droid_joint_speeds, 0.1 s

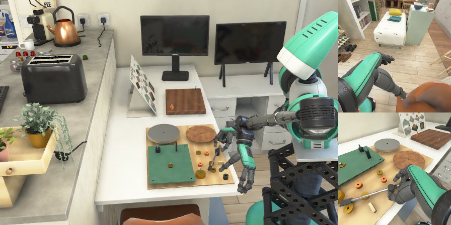R joints 12 19 -53 129 -29 -89 108, 414 -13 54, 41 42 -81, 71 -70 -1, 23, tips 15 20 124, 15 73 125, 7 43 74, -10 40 66, -21 39 59. L joints 0 126 1 144 -103 96 24, 347 412 215, 50 35 -79, 65 -76 7, 96, tips 15 12 123, 21 -106 124, 4 -106 125, -13 -107 122, -28 -104 102. Torso joints 205. Base. Camera 359 1374 1034, 19 -85 -49, -98 -21 -2

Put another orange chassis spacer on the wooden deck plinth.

[-0.04, 0.02, 0.01, -0.15, -0.02, 0.17, 0.09, 0.76, 0.000, 0.000, 0.000, 0.000, 0.000, 0.000, 0.000, 0.000, 0.000, 0.000, 0.000, 0.000, 0.000, 0.000, 0.000, 0.00, 0.00, 0.00, 0.00, 0.00, 0.00, 0.00, 0.00, 0.000, 0.000, 0.000, 0.000, 0.000, 0.000, 0.000, 0.000, 0.000, 0.000, 0.000, 0.000, 0.000, 0.000, 0.000, 0.000, 0.000, 0.000, 0.00]
